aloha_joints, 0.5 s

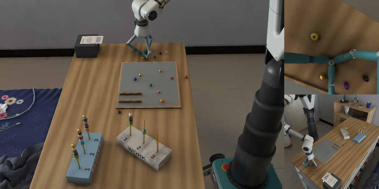R joints 50 73 -83 94 75 -60 -146, 451 -532 779, 0 0 -100, -99 17 0, 11, tips 0 -12 167, 10 6 168, -10 5 168. Torso joints 459. Base. Camera 552 836 1729, -4 -75 -66, -100 9 -4
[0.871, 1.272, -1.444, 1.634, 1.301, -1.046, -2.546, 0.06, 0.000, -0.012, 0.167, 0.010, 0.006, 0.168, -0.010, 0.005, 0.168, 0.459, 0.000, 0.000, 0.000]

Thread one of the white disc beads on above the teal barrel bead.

[0.891, 1.289, -1.433, 1.717, 1.281, -1.095, -2.482, 0.00, 0.000, -0.011, 0.166, 0.007, 0.005, 0.166, -0.007, 0.004, 0.166, 0.459, 0.000, 0.000, 0.000]
